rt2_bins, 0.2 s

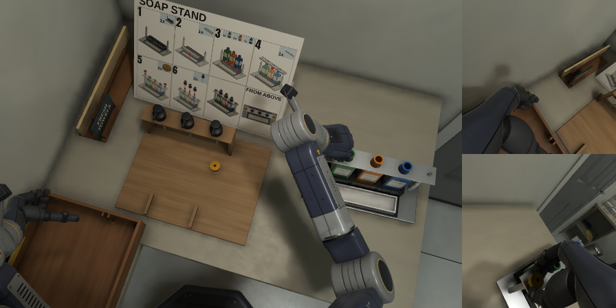R 556 -265 143, 1 1 -100, 37 -93 -1, 19, tips 14 29 124, 24 63 125, 6 63 125, -10 42 56, -22 42 51. L 340 303 197, 36 -56 -75, -44 -81 39, 96, tips 15 12 123, 21 -106 124, 4 -106 125, -13 -107 122, -28 -104 102. Base. Camera 173 -94 1072, 35 5 -94, 12 -99 -1

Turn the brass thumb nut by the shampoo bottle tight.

0 128 128 128 128 128 89 244 126 121 131 129 132 130 128 131 130 128 128 128 128 128 128 128 128 128 128 128 128 0 128 128 128 128 128 128 128 128 128 128 128 128 128 128 128 128 128 128
